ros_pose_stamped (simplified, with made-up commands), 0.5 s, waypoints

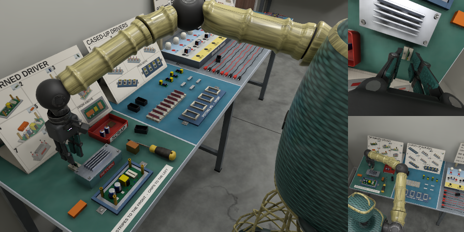R 776 266 68, -1 0 -100, 2 100 0, 25. Base. Camera 197 647 726, 37 -69 -62, -87 -49 3
pose: {position: {x: 0.7759, y: 0.2662, z: 0.0683}, orientation: {x: -0.011, y: -1.000, z: -0.002, w: 0.006}}
gripper: {position: 0.0247}
base: {forward: 0.0000, left: 0.0000, turn_left: 0.000}

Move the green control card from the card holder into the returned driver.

pose: {position: {x: 0.7732, y: 0.2682, z: 0.0378}, orientation: {x: -0.010, y: -1.000, z: -0.002, w: 0.006}}
gripper: {position: 0.0209}
base: {forward: 0.0001, left: 0.0000, turn_left: 0.000}
